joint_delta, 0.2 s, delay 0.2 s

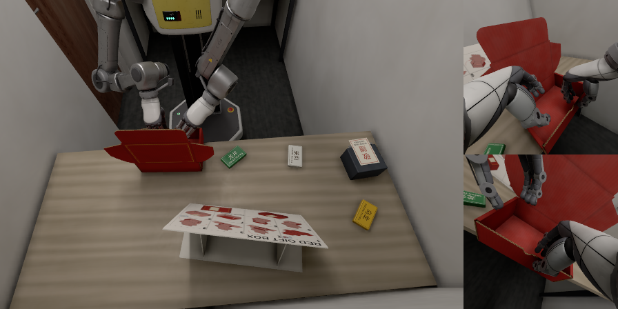R joints 17 27 -45 133 2 -101 62, 492 -123 79, 0 8 -100, 100 -6 -1, 18, tips 16 34 134, 25 68 135, 6 68 135, -11 69 131. L joints 118 29 -136 123 157 34 3, 534 -23 153, -14 -43 -89, -84 53 -12, 49, tips 13 -18 134, 25 -83 135, 6 -84 135, -11 -84 132. Torso joints 731. Base. Camera 1085 110 899, -48 4 -88, 9 100 -1

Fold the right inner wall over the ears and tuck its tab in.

R483501493480487534501495t500500500i500494500m500494501r500492500 L499500500499499500500501t499500500i500500500m500499500 B500500500
